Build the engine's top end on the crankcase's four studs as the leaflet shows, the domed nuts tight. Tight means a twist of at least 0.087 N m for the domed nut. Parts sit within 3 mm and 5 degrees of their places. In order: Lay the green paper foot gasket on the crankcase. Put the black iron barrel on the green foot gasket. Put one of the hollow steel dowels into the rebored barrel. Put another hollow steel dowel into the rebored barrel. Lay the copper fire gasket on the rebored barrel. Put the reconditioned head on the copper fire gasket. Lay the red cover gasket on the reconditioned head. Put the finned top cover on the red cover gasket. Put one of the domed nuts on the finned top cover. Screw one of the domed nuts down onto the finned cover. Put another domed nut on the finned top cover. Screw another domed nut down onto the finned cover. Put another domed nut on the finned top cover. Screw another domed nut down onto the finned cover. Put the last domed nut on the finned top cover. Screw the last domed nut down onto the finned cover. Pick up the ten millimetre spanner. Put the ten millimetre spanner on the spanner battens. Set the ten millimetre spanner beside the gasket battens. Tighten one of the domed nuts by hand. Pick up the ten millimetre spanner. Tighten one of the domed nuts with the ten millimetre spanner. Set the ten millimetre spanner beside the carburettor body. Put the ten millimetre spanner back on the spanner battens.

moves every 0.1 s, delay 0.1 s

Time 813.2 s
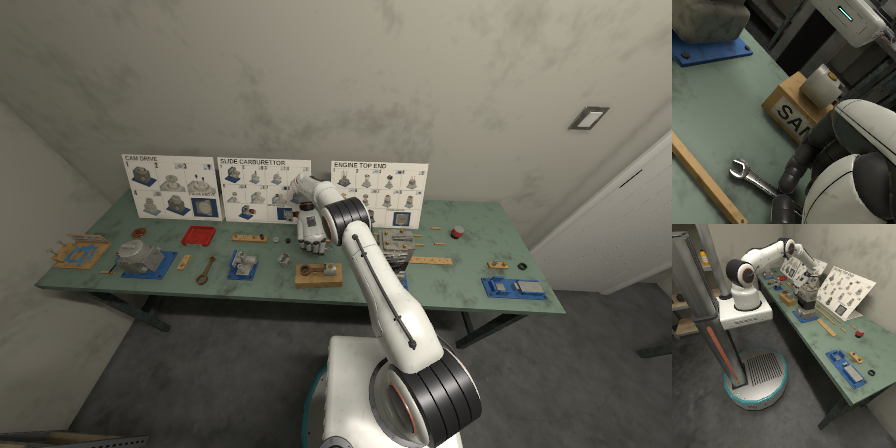C550 R479705389498600493529494404000t524553654i526578656m510563594r486559584l469558576e506601338 E503549

R501499502501491497500
R501499503500494498500
R501500505
R501501505
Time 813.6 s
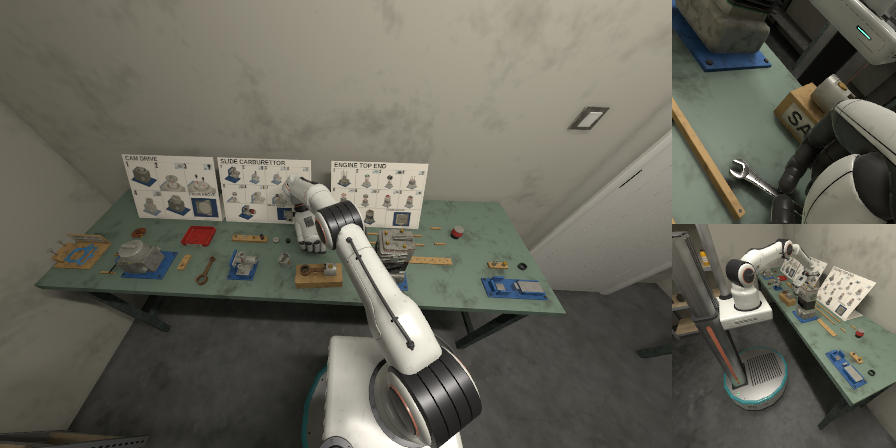C550 R479705390503600494542494409000t524553654i526578656m510563594r486559584l469558576e502603337 E503549

R502500503
hold
hold
hold
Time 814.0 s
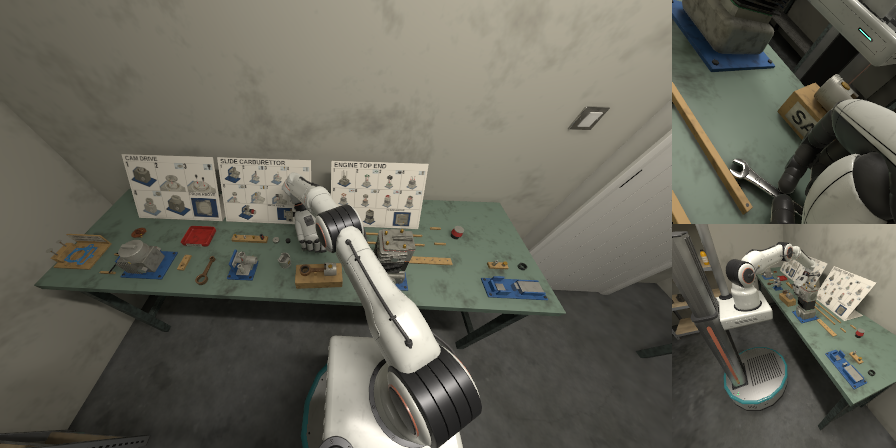C550 R479705392504600494542493410000t524553654i526578656m510563594r486559584l469558576e502606338 E503549

R500499499
hold
R501496499
R501493499
R501491499
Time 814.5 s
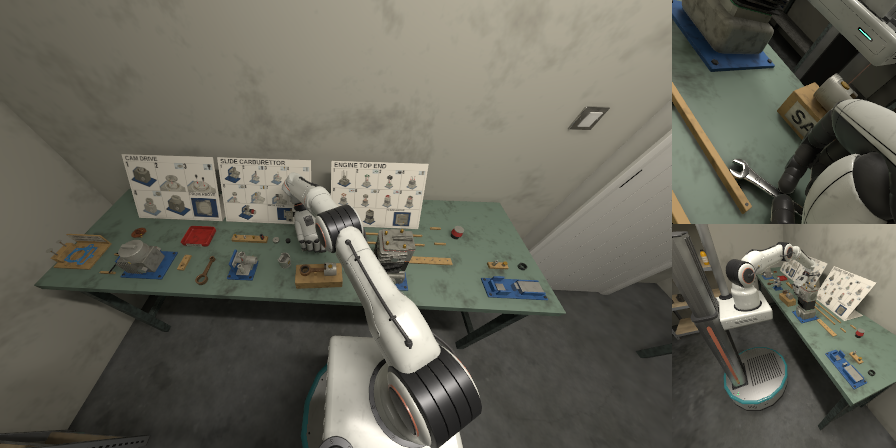C550 R479705392504600494542493410000t524553654i526578656m510563594r486559584l469558576e502606337 E503549

R501493500
R501496502
R502500503
R501504501
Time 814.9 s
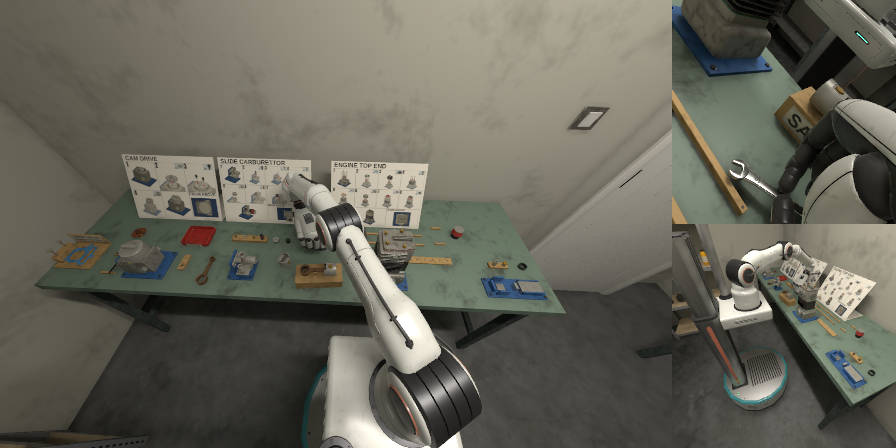C550 R479702393503600494542494410000t524553654i526578656m510563594r486559584l469558576e502605337 E503549

R501505500
R501505499
R501504499
R500503499
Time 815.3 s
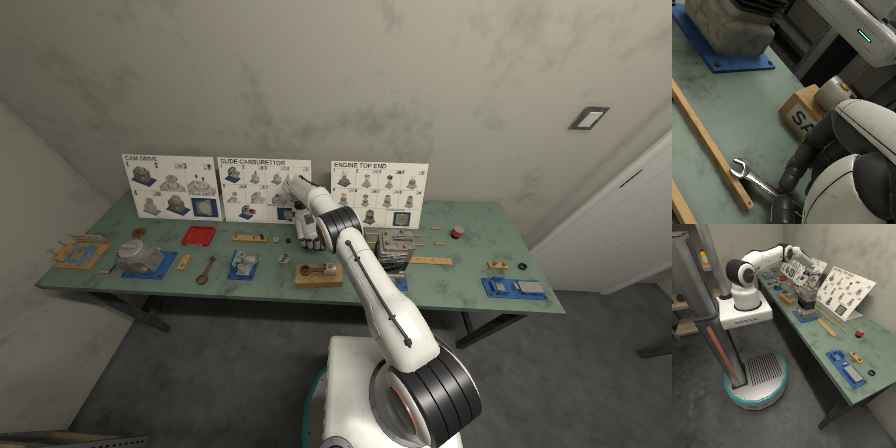C550 R479705393504600494542493409000t524553654i526578656m510563594r486559584l469558576e502608338 E503549

R500502499
hold
hold
hold
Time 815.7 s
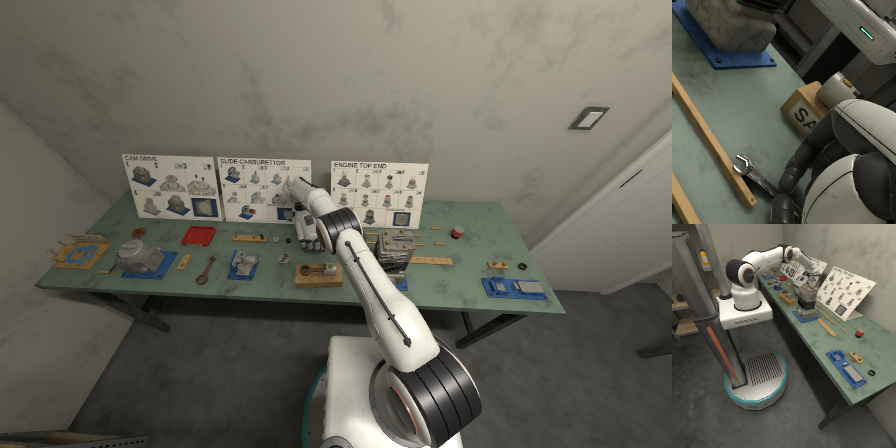C550 R479706393504600494542493410000t524553654i526578656m510563594r486559584l469558576e502609338 E503549

hold
hold
Rt500501500i500499500
Rt500499500i500501500
Rt500498500i500502500
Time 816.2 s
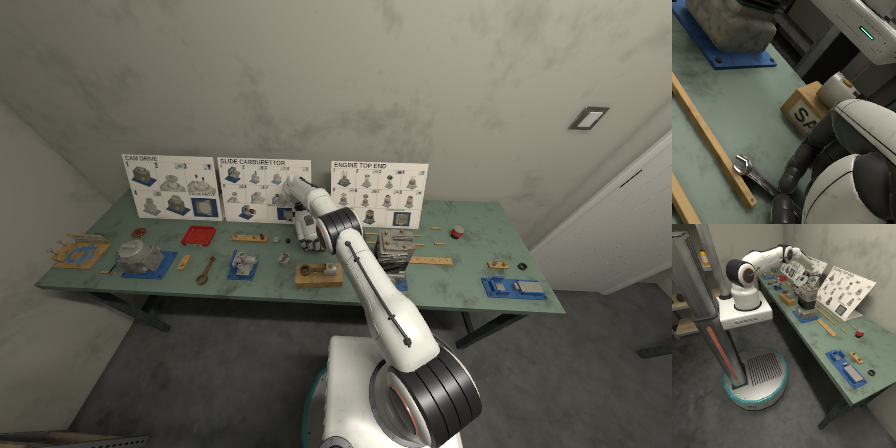C550 R479706393504600494542493410000t524553654i526578656m510563594r486559584l469558576e502609338 E503549

Rt500497500i500503500
Rt500495500i499506500m500500503r500499502l500499502
Rt500491500i498511500m500498505r500500504l501498504
Rt500493500m500498506r500501505l501498504
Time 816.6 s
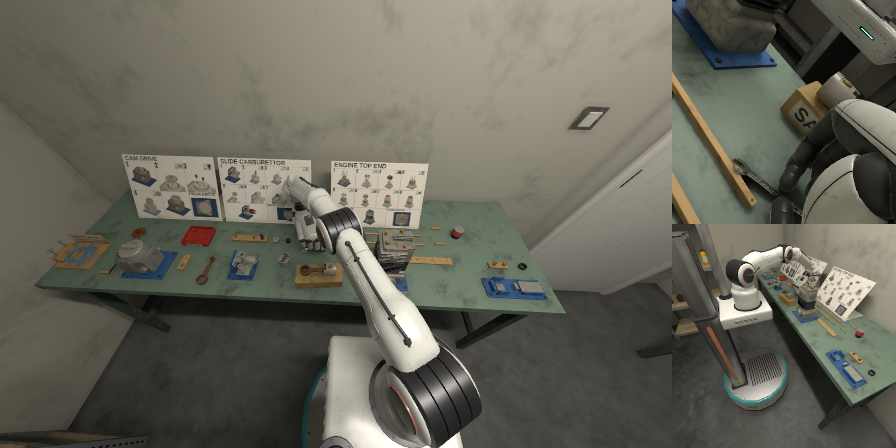C550 R479706393504600494542493410003t524549654i526583656m510563596r486559585l469557577e502609338 E503549

Rm499498506r500501505l501498504
R501499499m499500506r500500503l501499504
Rm499500503r500500503
Rm500501503r500499502l501500502
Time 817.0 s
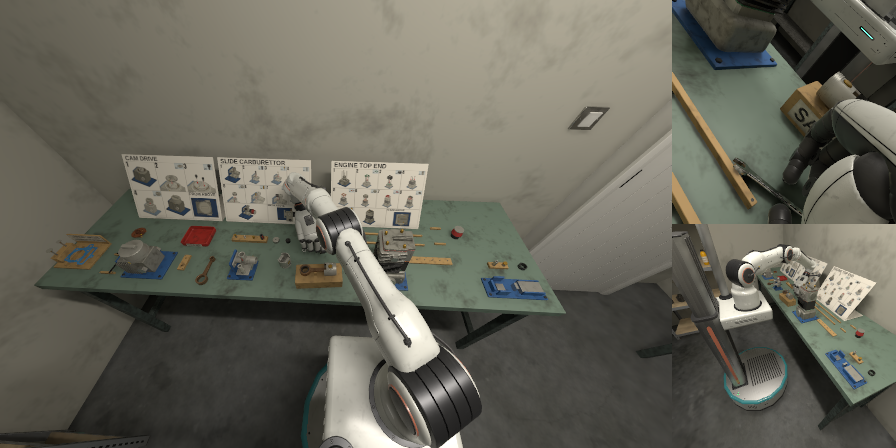C550 R479706393504600494542493410012t524543654i524591656m509561603r486559590l470555582e502609338 E503549

Rl500500502
Rr500499501
Rr500499501
Rr500499501
Rr500499501
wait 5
R501490498
R500482498
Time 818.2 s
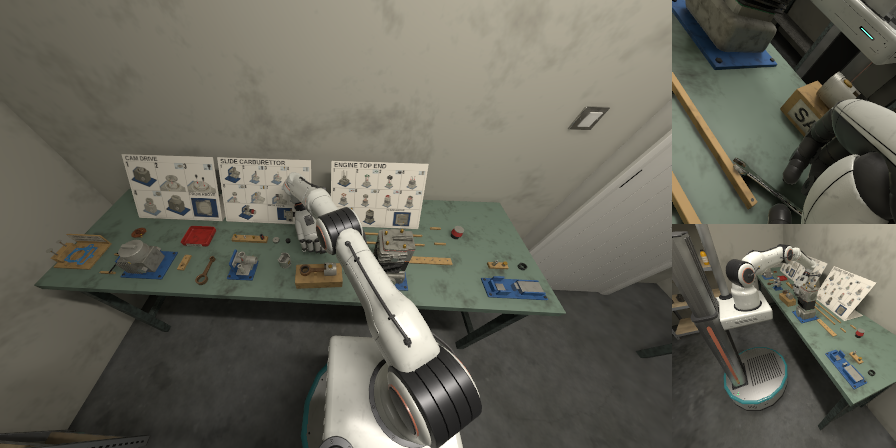C550 R479706393504600494542493410012t524543654i524591656m509561605r486557594l469555585e502609338 E503549

R496476499501501501500
R491476498501502501500
R481479497502504501500
R475485495503506502500
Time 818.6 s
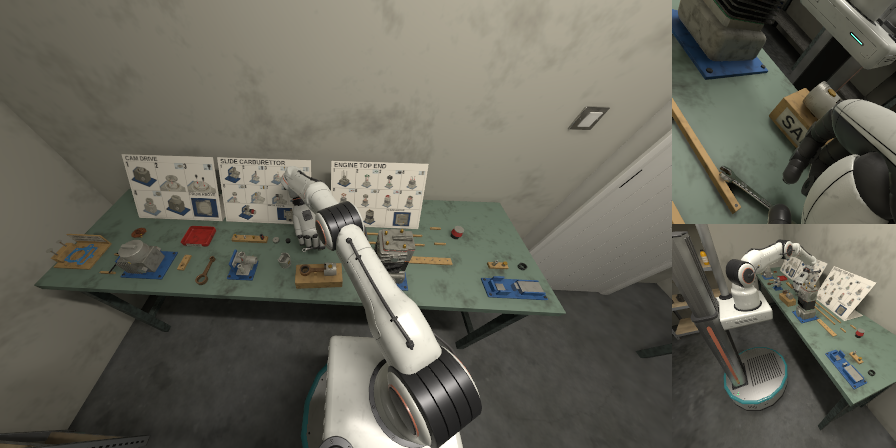C550 R477697393502600496541495409012t524543654i524591656m509561605r486557594l469555585e502603337 E503549

R476490496503505502500
R483493497503504502500
R492496498
hold
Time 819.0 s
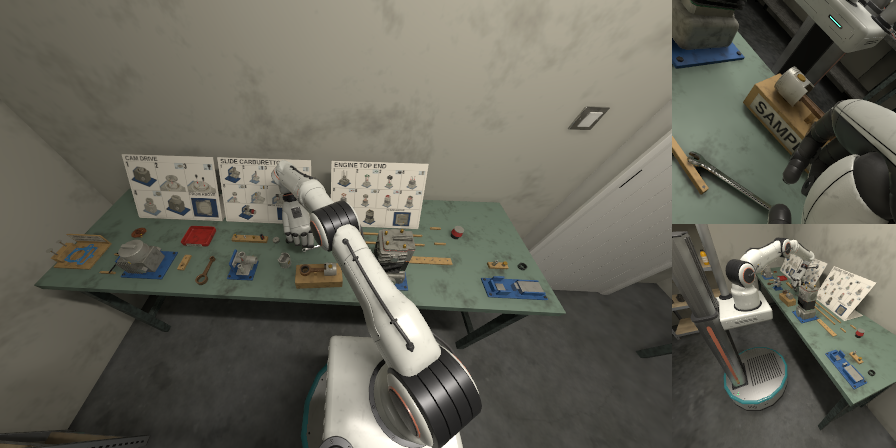C550 R467693392500600500534500406012t524543654i524591656m509561605r486557594l469555585e500601335 E503549

hold
R501499499
hold
Rt500496506i499506508m500500506
Rt500481518i498522519m498506530
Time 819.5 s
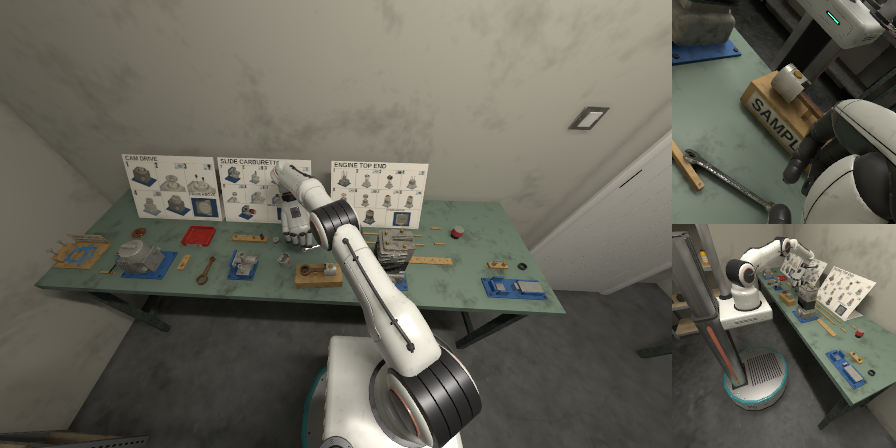C550 R466692392499600500534500406012t524543654i524591656m509561605r486557594l469555585e500600335 E503549

Rt500465522i501542521m497535560
Rt501451515i508544512m497568564
Rt499460504i506530502m502580541
Rt497477498i508515498
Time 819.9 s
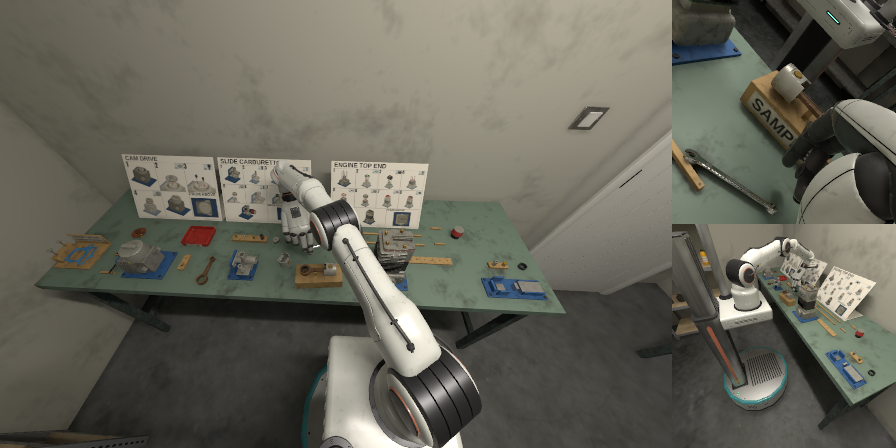C550 R466693392499600500534500406083t524508677i525633679m506592665r486557594l469555585e500600335 E503549

Rt497491497i505506498m503526500
Rt498497499
hold
hold
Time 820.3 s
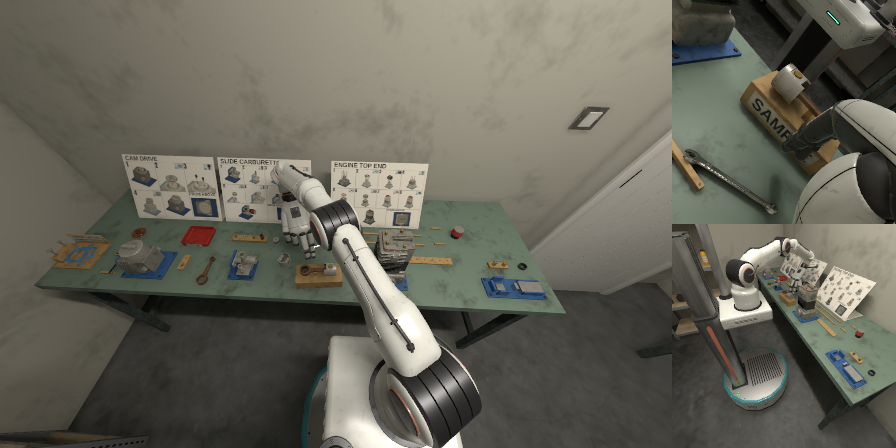C550 R466692392499600500534500406136t522485675i533644679m509648678r486557594l469555585e500600335 E503549

Ri500506498
Rt500503501i500502499m500497500
R501500498t500508501i500496499m500491500
R501501498t500512501i500492499m500488500
R501501498t500511501m500488500
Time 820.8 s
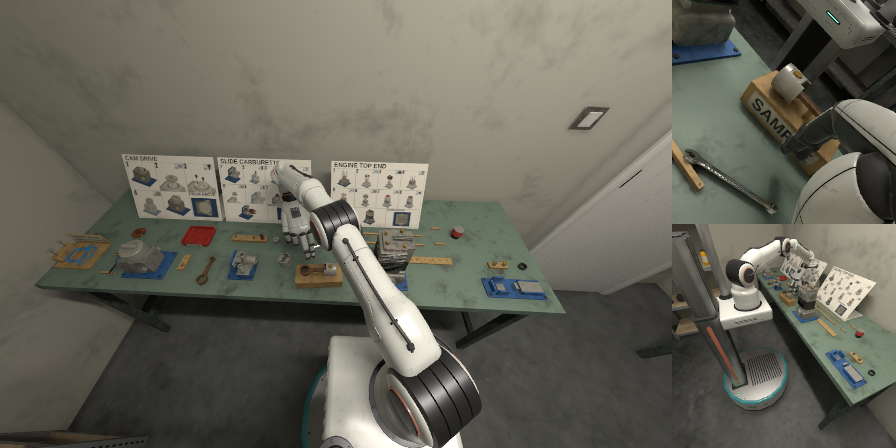C550 R466693392499600500534500406135t521487676i533641679m509645678r486557594l469555585e500600335 E503549

R501501499t500512500i500493499m500488500
R501501499t500513500i500489500m500488500
R501501498t500512500i500487500m500488500
R501501498t500512500i500488500m500488500
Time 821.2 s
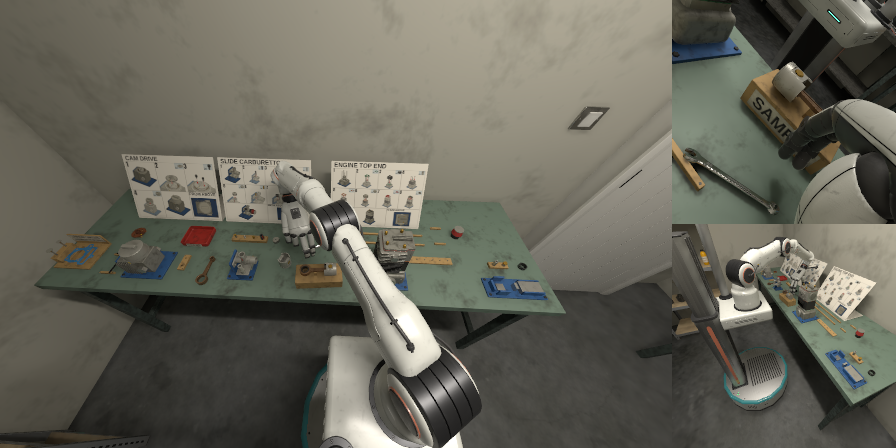C550 R466694392499600500534500406106t521503677i533630678m509629678r486557594l469555585e500600335 E503549

R501501498t500511500i500488500m500488500
R501502498t500510500i500488500m500488500
R501502498t500510500i500488500m500488500
R501501498t500510500i500488500m500488500
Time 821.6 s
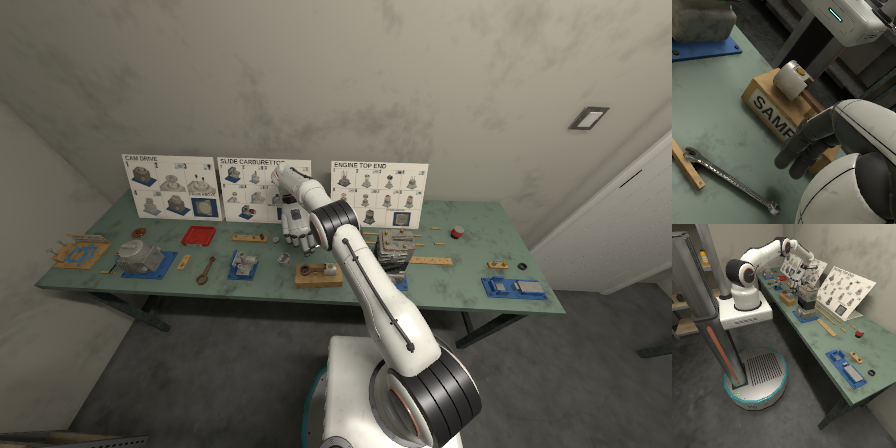C550 R466695391499600500534500406076t521517677i533614678m509614678r486557594l469555585e499600335 E503549

R501501498t500509500i500488500m500488500
R501501498t500509500i500488500m500488500
R501501498t500510500i500489500m500489500
R501501498t500510500i500495500m500495500
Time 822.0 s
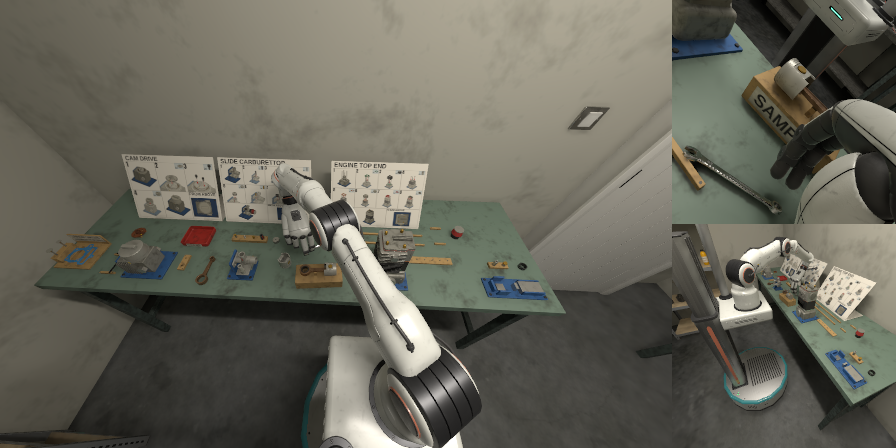C550 R466696391499600500534500406050t521528677i533599678m509599678r486557594l469555585e499600335 E503549

R501501498t500506500i501500500m500499500
R501501498t500502499i500497499m500497499r500500499l501501498
R501501498t500501500i500498500m500499500r500500501l501500500
R501501499500501500500i499500500m501500500r500500501
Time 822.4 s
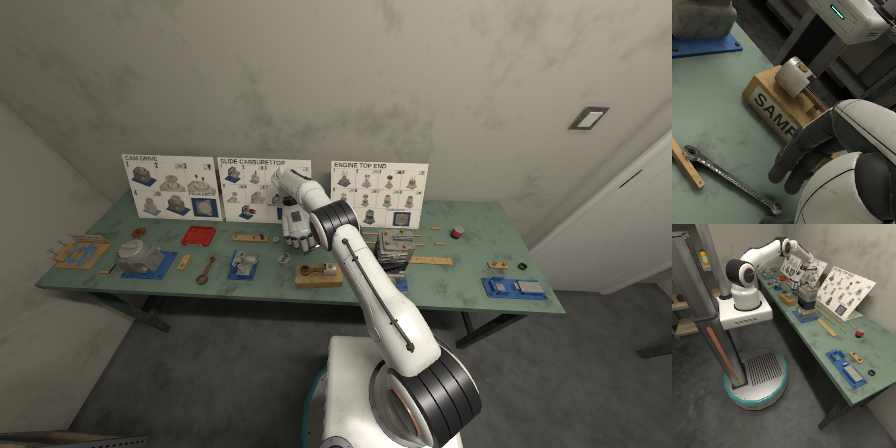C550 R466697391499600500534500406036t522537677i534594678m509593678r486557593l470555585e499600335 E503549

R501501499t500505500i499500500m500499500r500500499l500500499
R501502498500500500500t500502500i501500500m500500501r500499500l500501500
R501501498t500502500i501499500m500499500r500500499
R501501498t500504499i500497500m500498499r500500497l500500498
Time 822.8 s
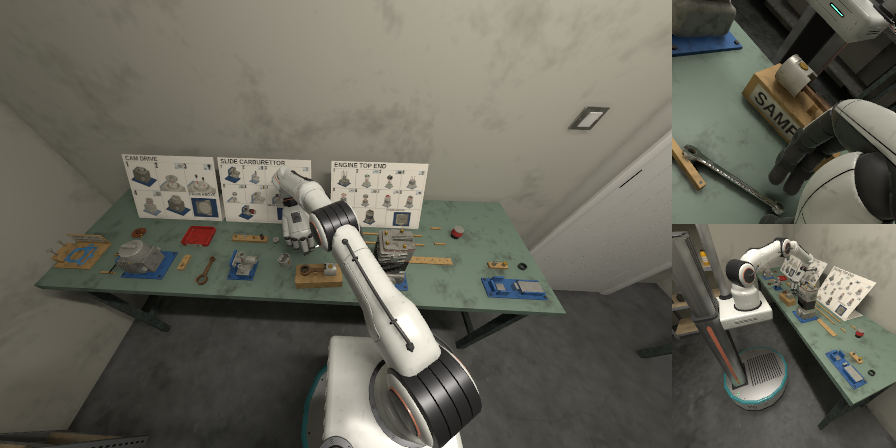C550 R467698390500600500533500406031t522540676i533592678m509592678r486557593l470556584e499601335 E503549

R501501498t500501500i500500501m500500499r500500501l500499500
R501501498i500501500m500501500r500500501
R501501498
R501501498
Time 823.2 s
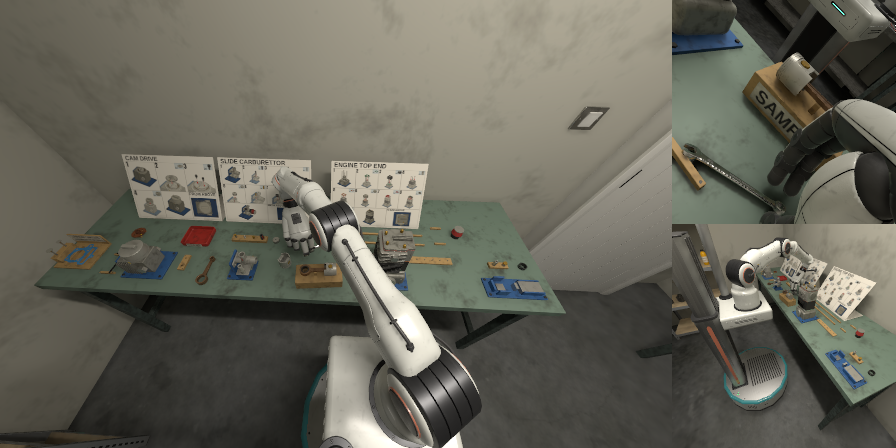C550 R467699390500600500533500406029t522541676i534592678m509591677r486557593l469555584e499601335 E503549

R501501498
R501501499
R501502499
R501502498
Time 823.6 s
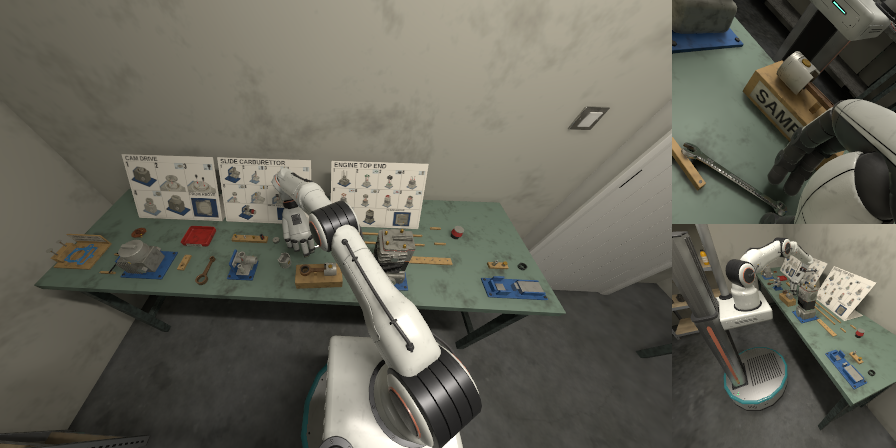C550 R467700390500600500533500406030t522541676i534592678m509592678r486557594l469555584e499601335 E503549

R501501498
R501501498
R501501498
hold
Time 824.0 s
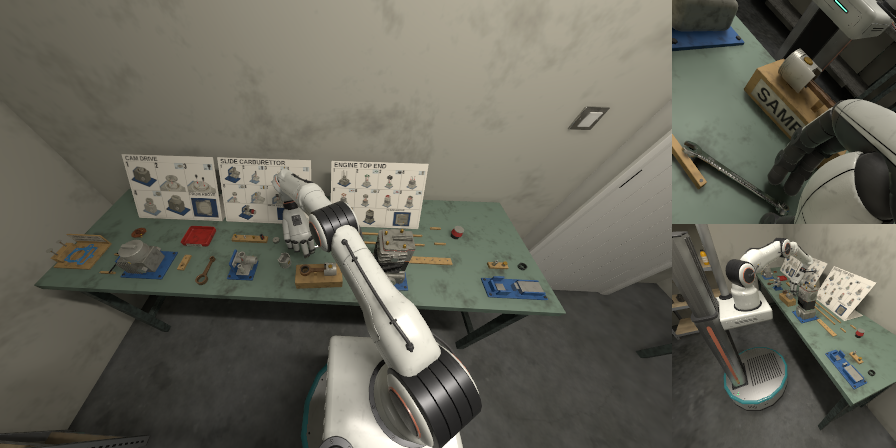C550 R467701390500600500533500406030t522541676i534592678m509592678r486557594l469555584e499601335 E503549

hold
hold
R501500500498500499500
R501502500496500499500
R501503500495500499500
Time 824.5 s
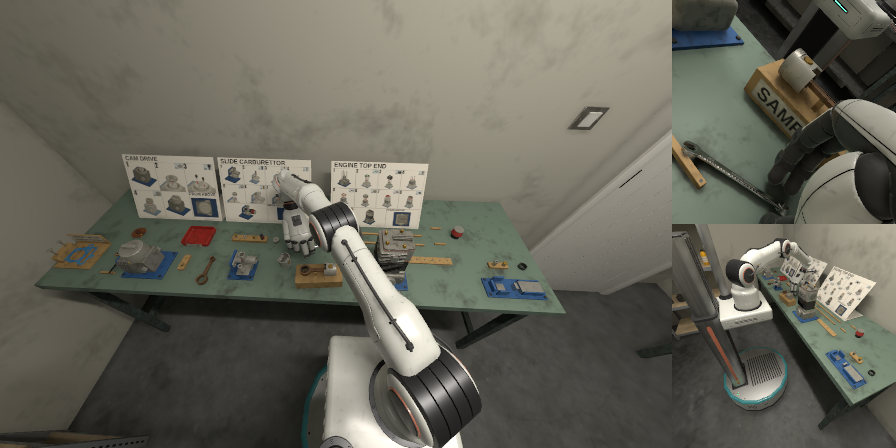C550 R467701390500600499533499406030t522541676i534592678m509592678r486557594l469555584e499603335 E503549

R501503500496500499500
R501503499498500499500
hold
Rt499498501
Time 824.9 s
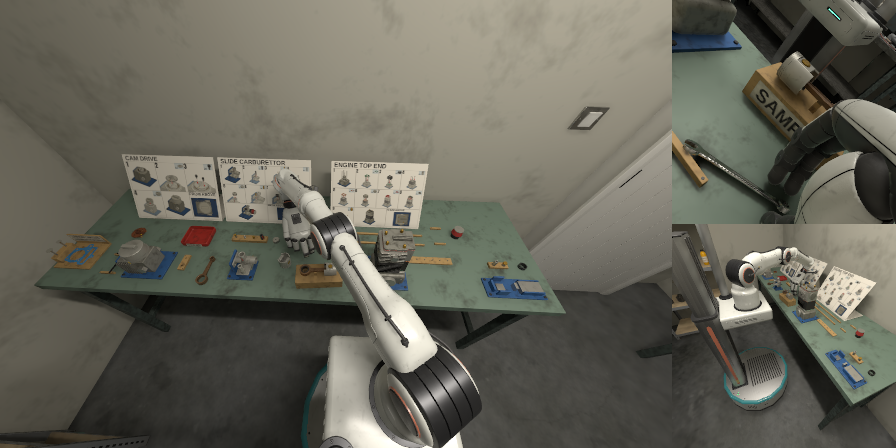C550 R466702390501600494533494406029t522542676i534592678m509592678r486557594l469555584e499613337 E503549

hold
Rt499500501i500498500m500498500
Rt500503500i500496500m500496500
Rt500504500i500496500m500495500
Rt500504500i500495500m500495500
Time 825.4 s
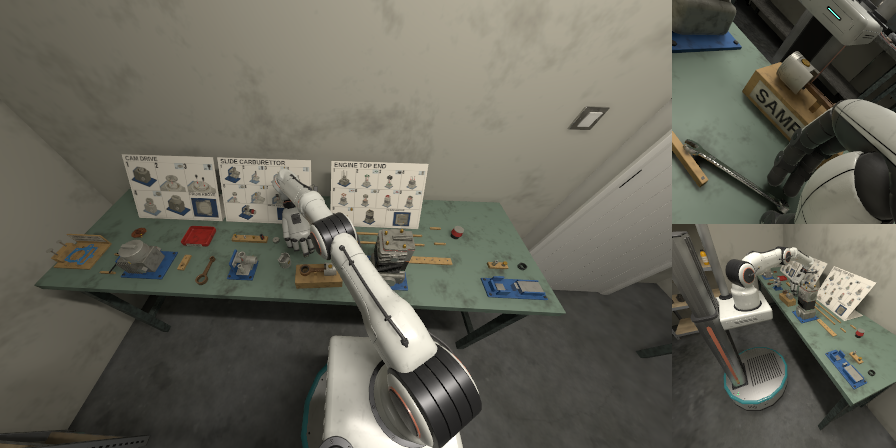C550 R466702390501600494533494406025t522543677i534590678m509590678r486557594l469555584e499613337 E503549

Rt500504500i500495500m500495500
Rt500505500i500495500m500495500
Rt500506500i500495500m500495500
Rt500507499i500495500m500495500
